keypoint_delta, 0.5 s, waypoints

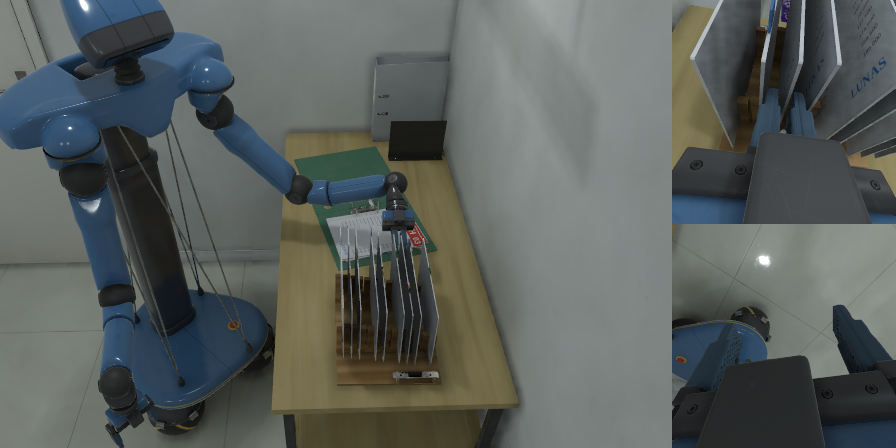R -522 1442 770, 0 100 0, -67 0 -74, 94. L 199 1204 1210, 2 42 -91, -100 2 -2, 13. Base. Camera 2155, 1 67 74, 100 -1 0

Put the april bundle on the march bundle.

L500492504513499500487499499 B500500500
